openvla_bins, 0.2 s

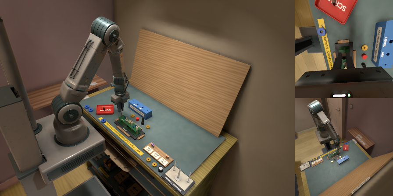R -172 74 1254, -7 83 56, 71 -35 61, 12. Base. Camera 1700, 7 -83 -56

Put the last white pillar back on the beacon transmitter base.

131 130 126 128 128 128 22 128 128 128
